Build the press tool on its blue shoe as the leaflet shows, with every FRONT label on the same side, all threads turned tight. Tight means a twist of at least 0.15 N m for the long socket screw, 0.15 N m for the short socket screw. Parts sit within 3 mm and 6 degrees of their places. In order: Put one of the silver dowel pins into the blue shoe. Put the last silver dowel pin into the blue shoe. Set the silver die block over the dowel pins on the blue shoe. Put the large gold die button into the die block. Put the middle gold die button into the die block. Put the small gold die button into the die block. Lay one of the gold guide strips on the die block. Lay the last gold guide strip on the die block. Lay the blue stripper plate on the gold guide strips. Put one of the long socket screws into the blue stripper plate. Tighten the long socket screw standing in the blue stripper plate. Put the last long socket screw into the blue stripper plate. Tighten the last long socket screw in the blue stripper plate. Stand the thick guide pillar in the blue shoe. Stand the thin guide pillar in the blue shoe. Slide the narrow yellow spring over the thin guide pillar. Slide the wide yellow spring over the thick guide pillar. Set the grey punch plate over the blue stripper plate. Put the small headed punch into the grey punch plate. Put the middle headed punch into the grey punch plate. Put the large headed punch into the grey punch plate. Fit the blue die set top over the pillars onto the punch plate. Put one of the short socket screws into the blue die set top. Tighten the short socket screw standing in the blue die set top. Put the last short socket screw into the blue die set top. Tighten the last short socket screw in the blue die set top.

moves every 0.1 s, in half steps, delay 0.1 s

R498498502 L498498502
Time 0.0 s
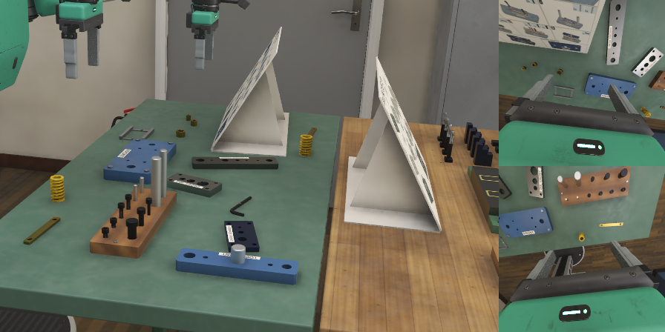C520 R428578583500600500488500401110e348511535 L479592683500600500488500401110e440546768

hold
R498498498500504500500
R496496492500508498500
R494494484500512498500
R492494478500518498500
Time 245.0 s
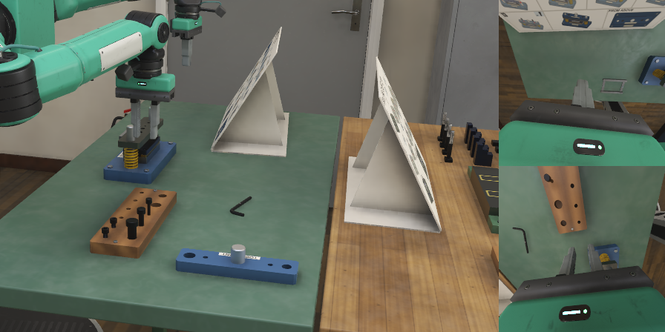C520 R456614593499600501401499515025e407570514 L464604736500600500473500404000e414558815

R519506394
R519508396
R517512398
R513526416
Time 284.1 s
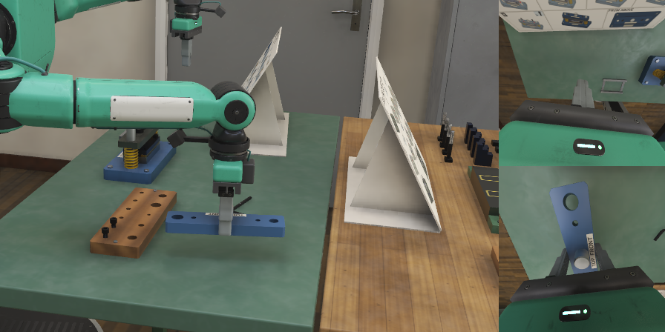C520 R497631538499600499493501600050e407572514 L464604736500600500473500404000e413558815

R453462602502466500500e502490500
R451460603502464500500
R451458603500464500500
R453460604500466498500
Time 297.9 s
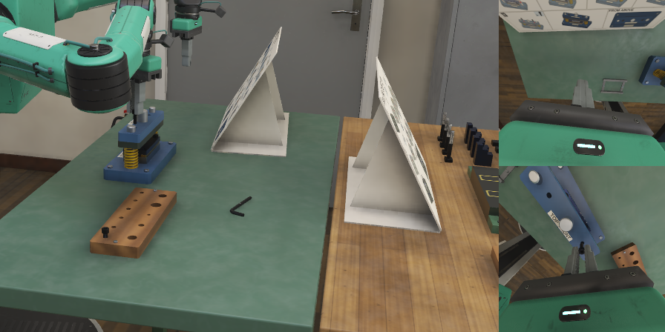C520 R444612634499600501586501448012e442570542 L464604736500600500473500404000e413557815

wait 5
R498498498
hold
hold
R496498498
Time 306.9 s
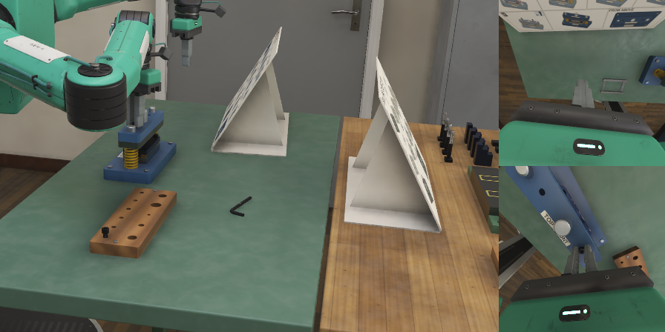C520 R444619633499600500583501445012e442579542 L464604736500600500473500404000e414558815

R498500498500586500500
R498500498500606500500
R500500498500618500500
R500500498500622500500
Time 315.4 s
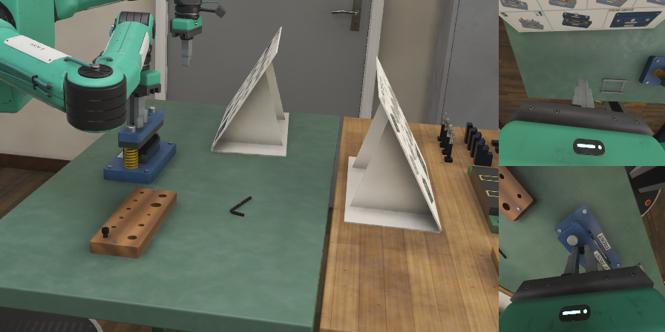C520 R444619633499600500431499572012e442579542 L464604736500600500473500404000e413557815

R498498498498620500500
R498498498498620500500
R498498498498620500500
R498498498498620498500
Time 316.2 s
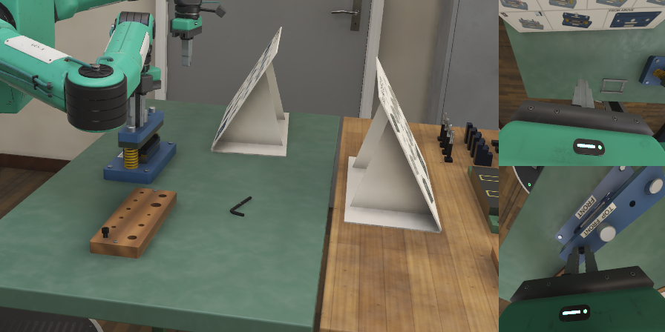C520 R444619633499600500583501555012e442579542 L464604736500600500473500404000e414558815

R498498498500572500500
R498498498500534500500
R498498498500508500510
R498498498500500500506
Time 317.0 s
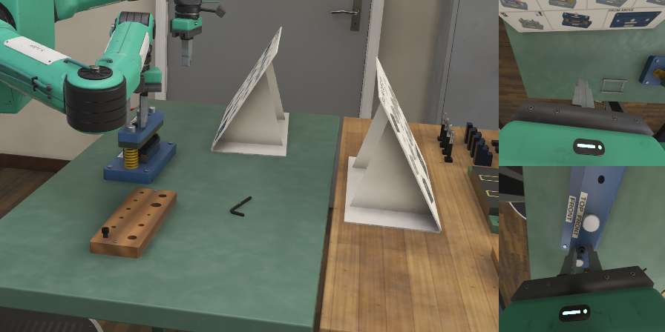C520 R444619633499600500596501528022e442579542 L464604736500600500473500404000e414558815

R498476500500458500500
R498486500500418500500e504488504
R498496500500390500500e502494502
R498498498500380500500
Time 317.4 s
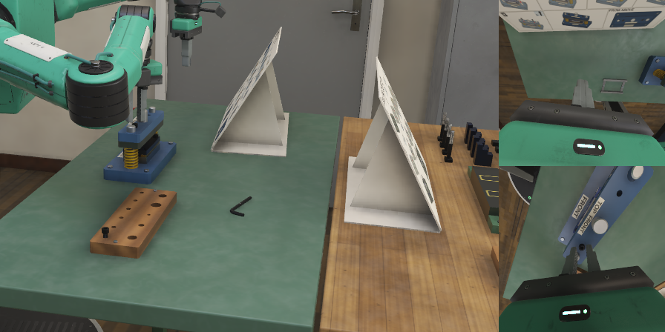C520 R444616633499600500569501572018e442577543 L464604736500600500473500404000e414558815

R498498498500380500500
R498498500500380500500
R498498500502380500500
R498500500502378500500e498500500
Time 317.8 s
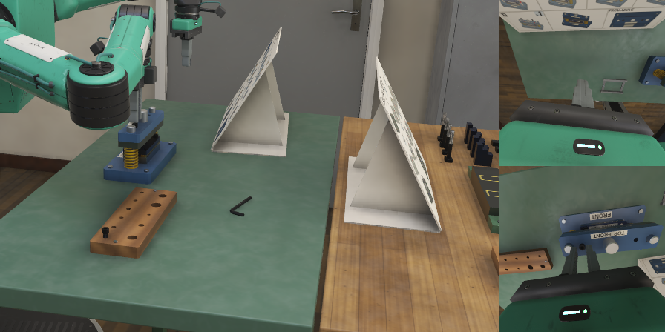C520 R444616633499600500488500599018e442578543 L464604736500600500473500404000e414557815

R498500498500378500500
R498498498500380500500
R498498500500380500500
R498498500500380500500
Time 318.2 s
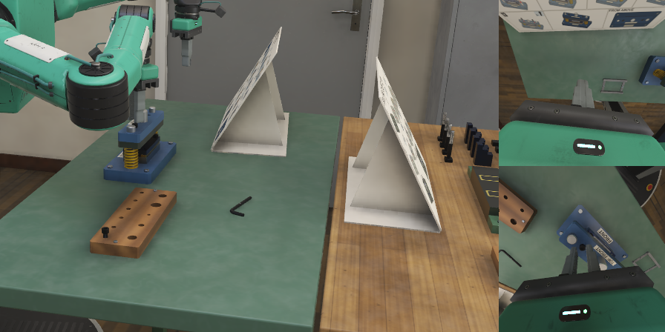C520 R444616633499600500416500554018e442578543 L464604736500600500473500404000e413557815

R498498500500380500500
R498498498502380500500e496498496
R498500498502380502500
R498500498500380500500
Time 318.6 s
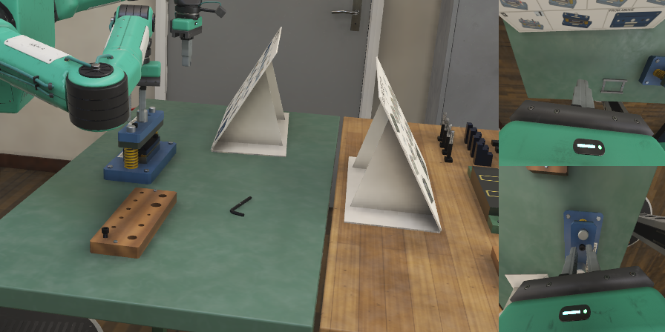C520 R444616633499600500405499469018e442578542 L464604736500600500473500404000e414557815

R498498500500380500500
R498498500500380500500
R498498500500378500500e500498498
R498500500500378500500
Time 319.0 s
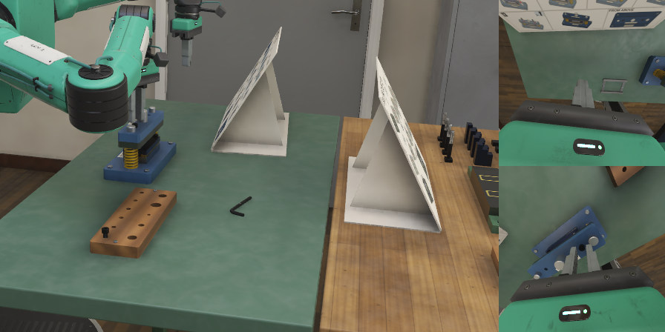C520 R444616633499600500464500407018e442579543 L464604736500600500473500404000e413557815

R498498500500380500500
R498498500500380500500
R498498498500380500500e500478498
R498500498500380502500e500468496
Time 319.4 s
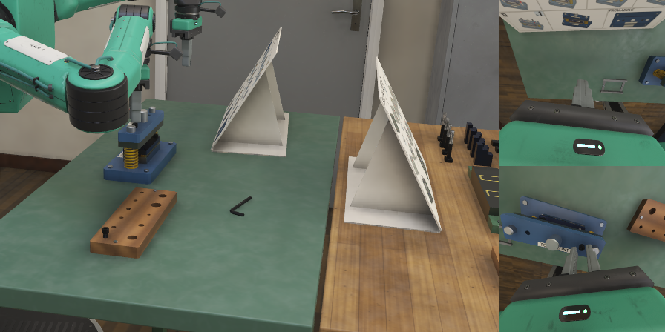C520 R444616633499600500549501413018e442578543 L464604736500600500473500404000e413558815

R498506498500400500500
R498518500500438500500
R496522500500472500500
R498512500500490500500
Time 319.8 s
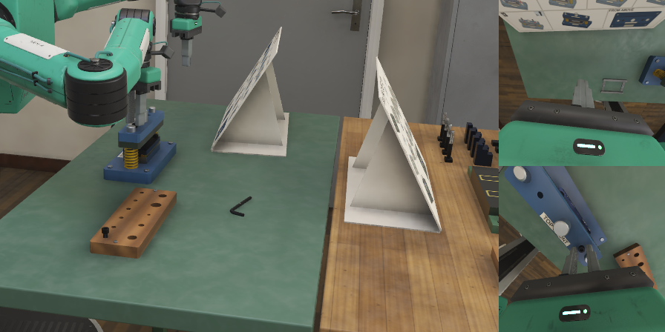C520 R444619633499600500585501448018e442577542 L464604736500600500473500404000e414558815

hold
hold
R498498498500502500482
hold
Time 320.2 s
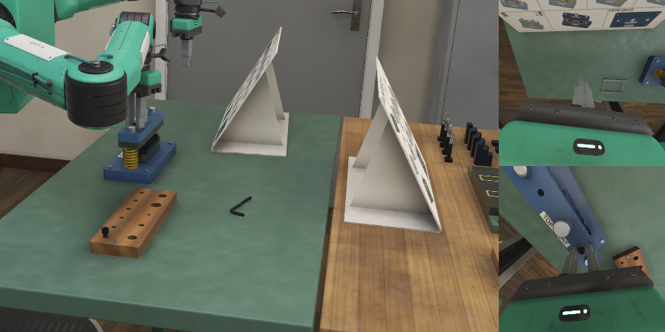C520 R444619633499600500586501449016e442577542 L464604736500600500473500404000e414558815

R498500498500500500500
hold
R498500498500506500500
R498500498500536500500
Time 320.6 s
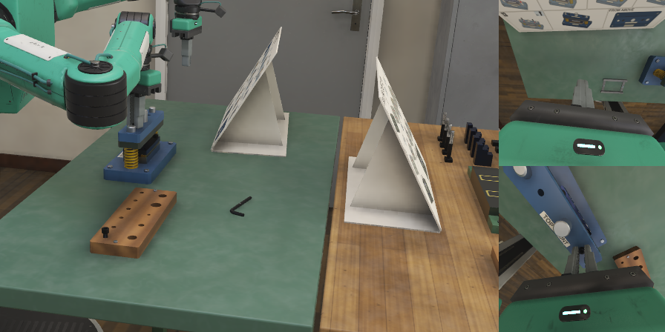C520 R444619633499600500585501447011e442577542 L464604736500600500473500404000e414558815

R498500498500570500500
R498500498500596500500
R498500498500612500500e498496496
R498500498500618500500
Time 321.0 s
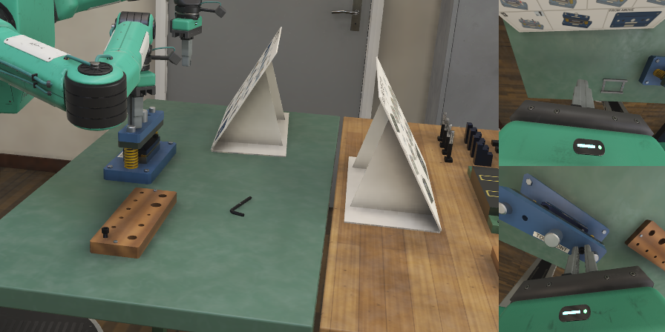C520 R444619633499600500536501407011e441577542 L464604736500600500473500404000e414557815

R498500498500620500500
R498500498498620500500
R498500498498620500500
R498500498500620498500
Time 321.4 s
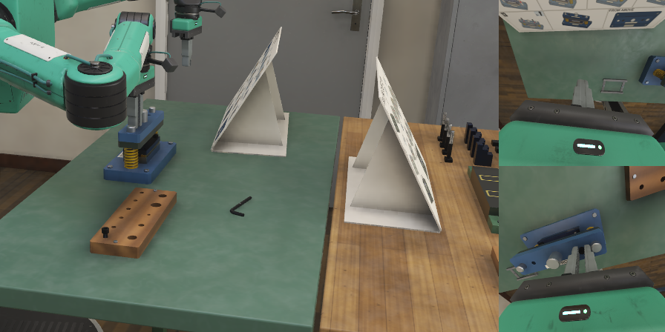C520 R444619633499600500451500413011e442578542 L464604736500600500473500404000e414557815

R498500498500620498500e500494502
R500500498500620500500
R500500498500620500500
R498500498498620500500
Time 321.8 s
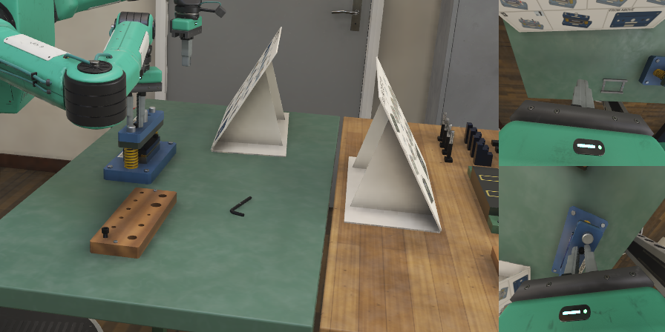C520 R444619633499600501402499482011e441578542 L464604736500600500473500404000e414558815

R498500498498620500500
R498500498498620500500
R498500498500620498500
R498500498500620498500e500498502
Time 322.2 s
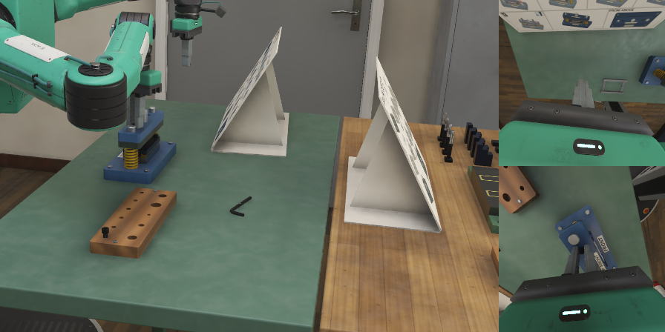C520 R444620633499600500424499564011e442579542 L464604736500600500473500404000e414558815

R498500498498620500500
R498500498498620500500
R498500498498620500500
R498500498498620498500
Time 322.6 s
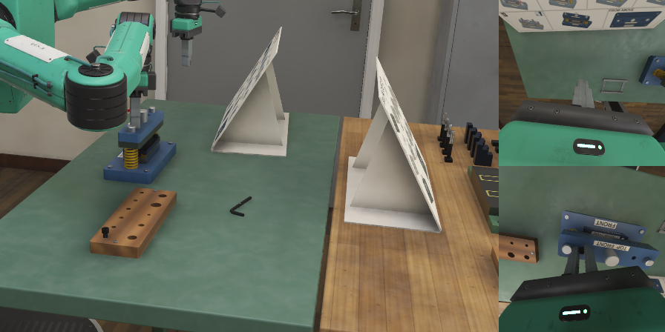C520 R444620633499600500501500600011e442579542 L464604736500600500473500404000e414557815

R498500498498620498500e502496502
R498500498500620500500
R498500498500618500500
R498500498500606500500
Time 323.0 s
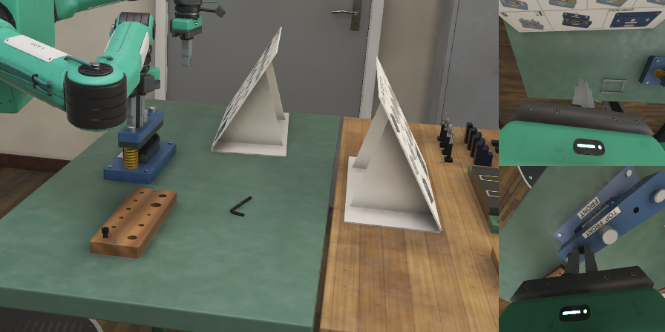C520 R444620633499600500577501563011e442579542 L464604736500600500473500404000e414557815

R498500498498588500500
R498500498498554500500
R498500498500520500510
R498500498500502500507
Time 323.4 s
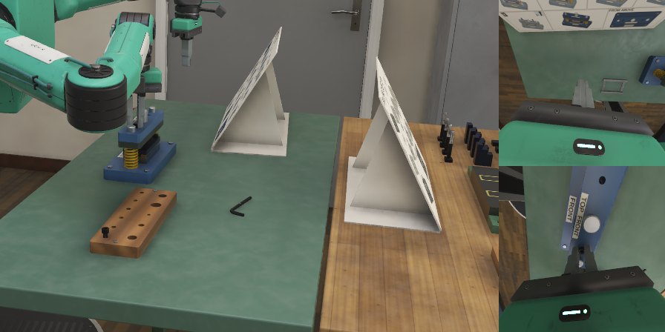C520 R444620633499600500597501526021e441579542 L464604736500600500473500404000e414557815

hold
hold
R498496500
R498484500500490500500
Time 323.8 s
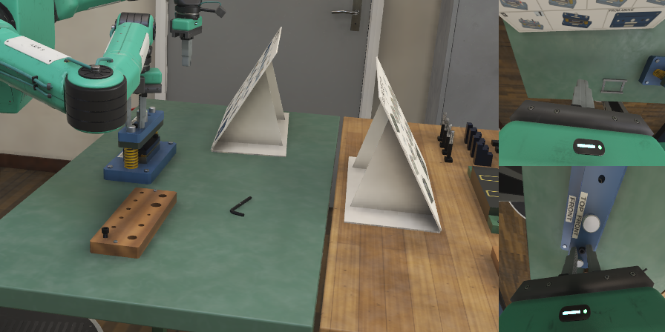C520 R444620633499600500596501526018e442579542 L464604736500600500473500404000e414557815

R498474500500476500500
R498478500500440500500e504484502
R498490500500404500500e502492500
R498498498500386500500
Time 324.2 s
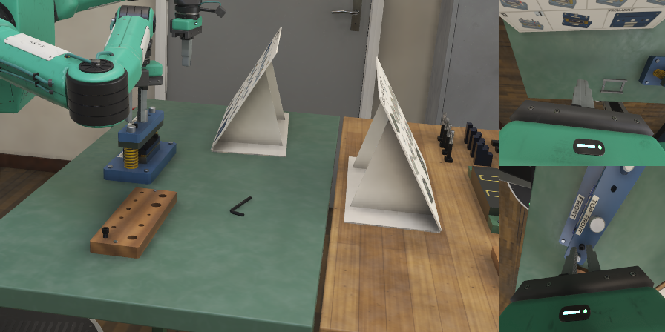C520 R444616633499600500577501563018e442577543 L464604736500600500473500404000e414557815

R498500498500384500500
R498500498500384500500
R498500500500382500500
R498498500502382500500e498498498
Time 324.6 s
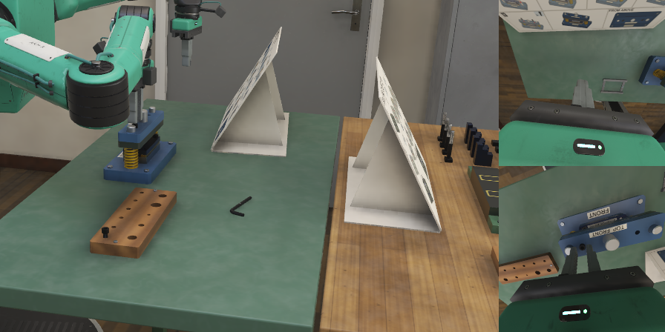C520 R444616633499600499503501600018e442578543 L464604736500600500473500404000e414557815

R498498500502384500500
R498498498500384500500
R498500500500382500500
R498498500500382500500
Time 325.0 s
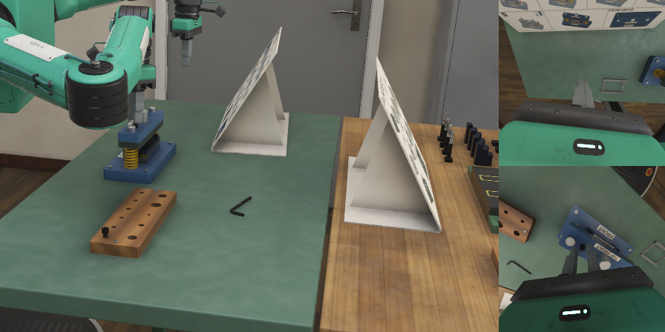C520 R444616633500600500426500568018e442578543 L464604736500600500473500404000e413557815

R498498500500384500500
R498498500500384500500e500498498
R498500500500384500500
R498498498500382502500
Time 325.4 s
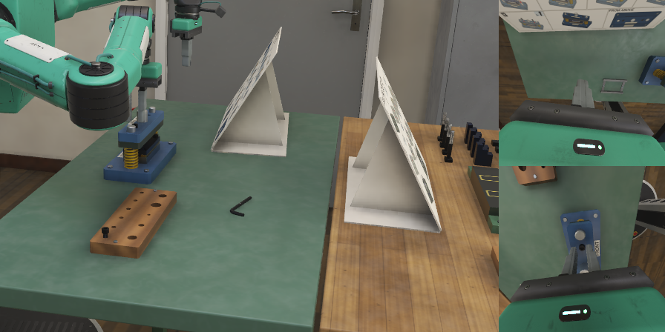C520 R444616633500600500401500489018e442578543 L464604736500600500473500404000e413557815

R498498498500382502500
R498498500502384500500
R498500500502384500500e498498498
R498500498500382500500
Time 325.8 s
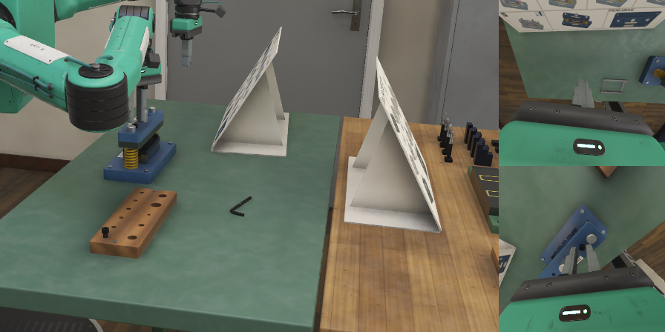C520 R444616633499600501444500417018e442578542 L464604736500600500473500404000e414557815

R498498498500384500500
R498498500500384500500
R498498500500384500500
R498500500500382500500
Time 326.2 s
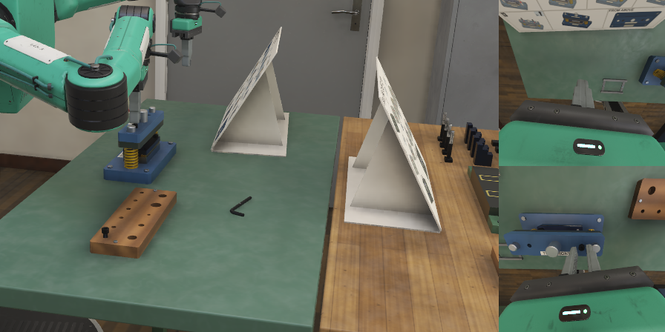C520 R444616633499600500525501403018e442579543 L464604736500600500473500404000e414557815

R498502500500388500500e500500498
R498512498500422500500
R498522498500458500500
R496518500500482500500
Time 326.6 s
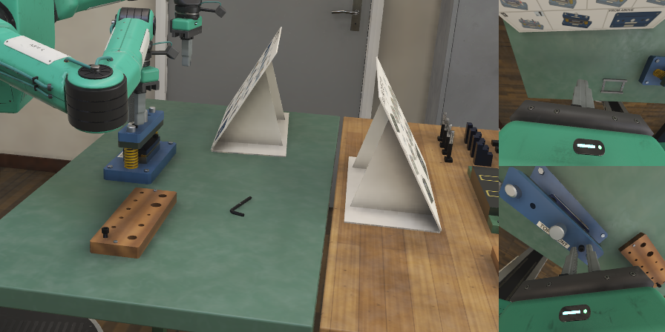C520 R444619633499600500575501434018e441580542 L464604736500600500473500404000e414557815

R498506500
hold
hold
R498498498500502500482
hold
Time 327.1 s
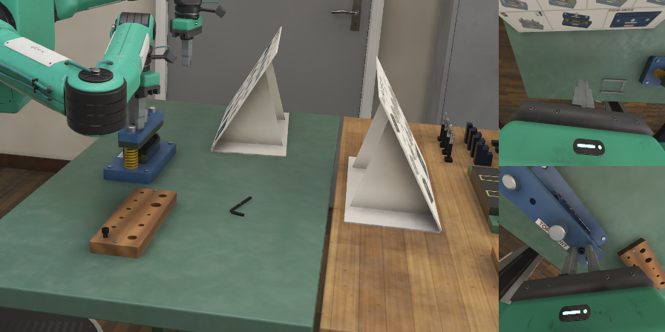C520 R444620633499600500577501436016e441581542 L464604736500600500473500404000e414557815

hold
hold
R498498498500504500500
R498498498500532500500
R498498498500566500500
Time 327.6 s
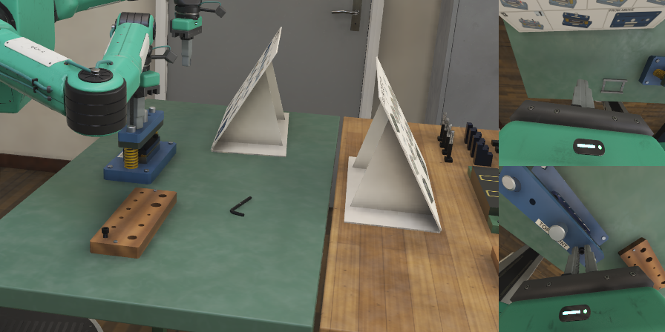C520 R444620633499600500574501433011e441581542 L464604736500600500473500404000e413557815

R498498498500594500500
R498498498500608500500
R498498498498612500500
R498500498498614500500e502496502
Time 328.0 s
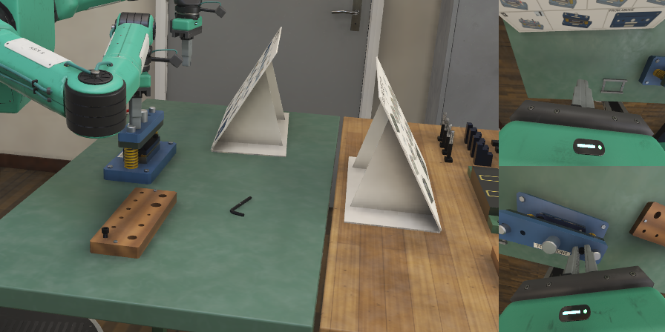C520 R444620633499600501513501401011e441582542 L464604736500600500473500404000e413557815

R498500498500616498500
R498500498500616498500
R498500498500614500500
R498500498500614500500
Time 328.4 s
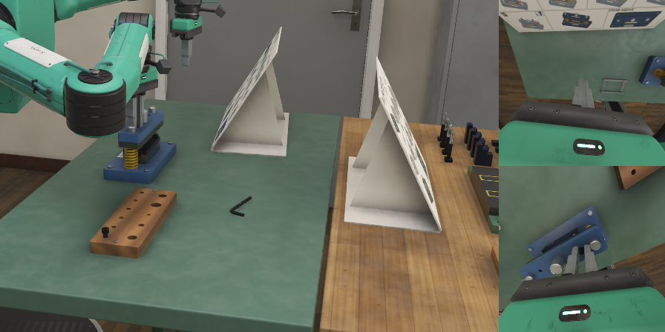C520 R444620633500600500435500424011e441582542 L464604736500600500473500404000e414557815

R498500498500614500500
R498500498498614500500
R498500498498614500500e502498500
R498500498500616500500
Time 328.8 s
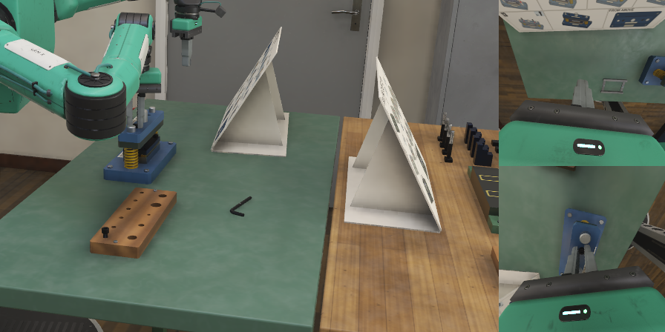C520 R444620633499600500400499498011e441582543 L464604736500600500473500404000e414557815

R498500498500616500500e500476496
R498500498500614500500
R498500498498614500500e502484498
R498500498498614500500
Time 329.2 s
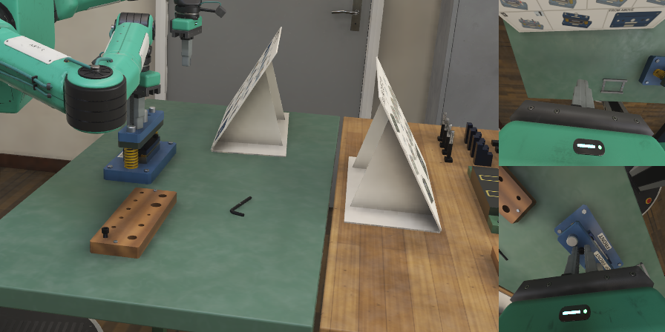C520 R444620633499600500432499573011e442579542 L464604736500600500473500404000e414557815

R498500498498616498500
R500500498500616498500
R498500498500616500500
R498500498500618500500e500496502
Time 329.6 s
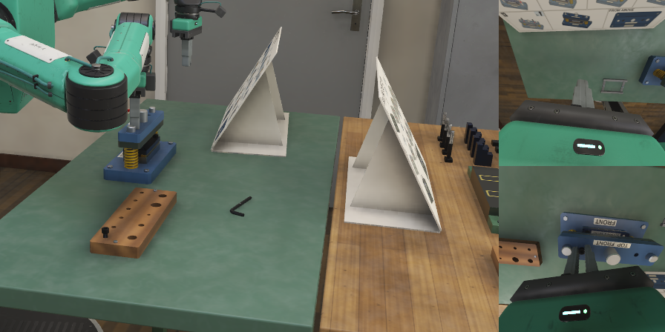C520 R444620633499600500508500600012e442579542 L464604736500600500473500404000e414557815

R498500498498616500500
R498500498498614500500
R498500498498604500500
R498500498500586500500
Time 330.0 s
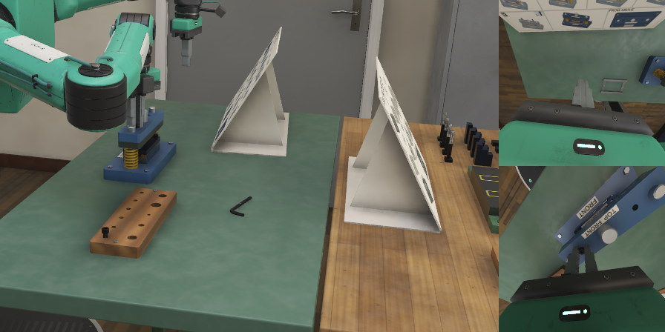C520 R444620633499600500579501561012e442579542 L464604736500600500473500404000e414557815

R498500498500552500500
R498500498500520500510
R498500498500504500506
hold
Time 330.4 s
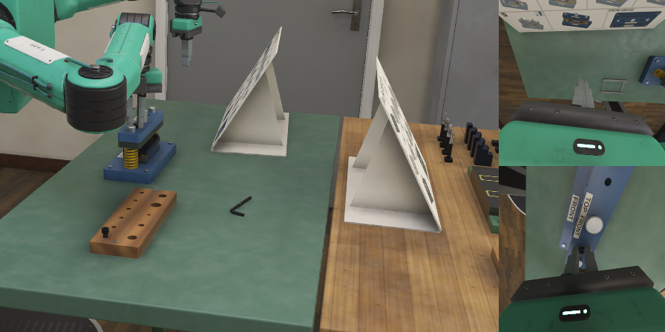C520 R444620633499600500594501534022e441579542 L464604736500600500473500404000e414557815

R498500500
hold
hold
R498480500
R498460494500494500500
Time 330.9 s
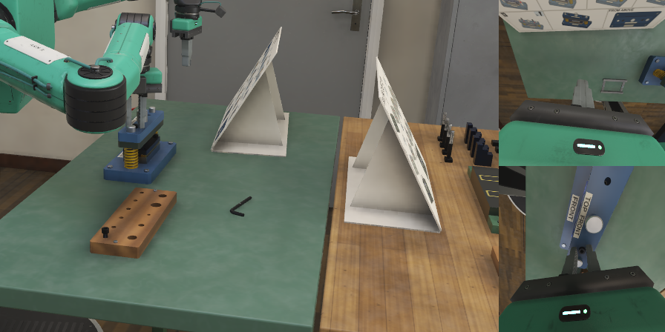C520 R444619633499600500594501534018e442579542 L464604736500600500473500404000e414557815

R498448466500476500500
R499452432500454500508
R499476404500436500500
R499500390500424500500
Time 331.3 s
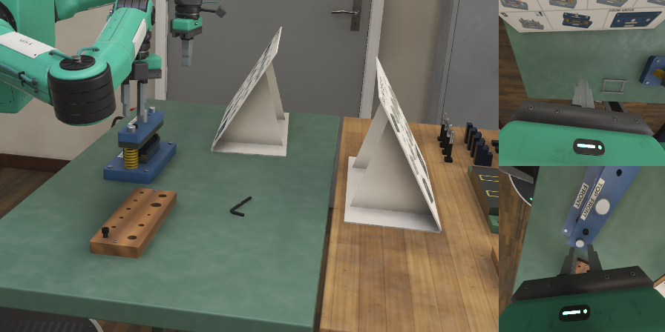C520 R445610621499600500580501560026e432574531 L464604736500600500473500404000e413557815

R499512384500420500500
R499514384500418500500e377488423
R501514386500418500500
R501512388500418500500
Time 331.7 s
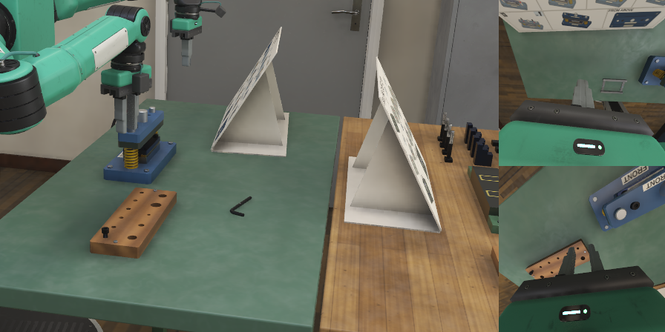C520 R445613597499600500533500594026e406573514 L464604736500600500473500404000e413557815

R501512386500418500500
R501512386500418498500
R501512388500418498500
R499512388498418500500
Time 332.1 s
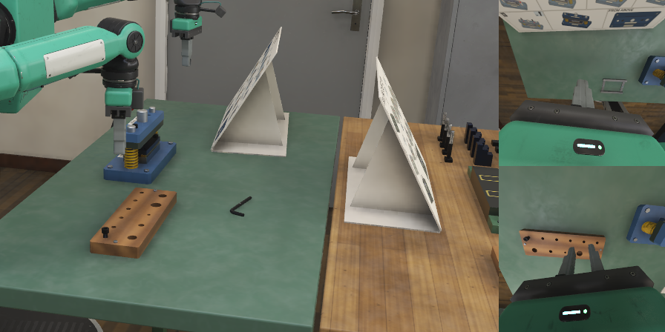C520 R446616572499600500474499597026e381569506 L464604736500600500473500404000e414557815

R501512386498418500500
R501514386500418498500
R501516388500420498500
R499520396500426500500
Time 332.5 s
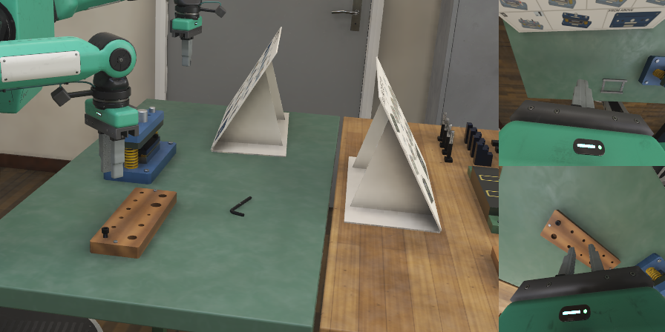C520 R446619548500600500425500566026e363563505 L464604736500600500473500404000e414557815

R501538424500444500500
R500554454500464498500
R500552480498482498500
R498536494
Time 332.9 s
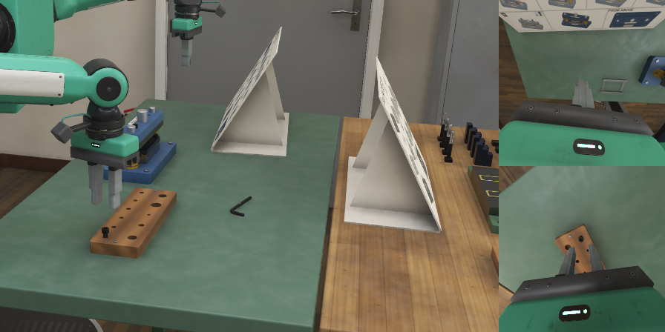C520 R446629536500600500409500541026e359562505 L464604736500600500473500404000e414557815

R498518502500498500500
hold
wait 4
R498498502
R498498504
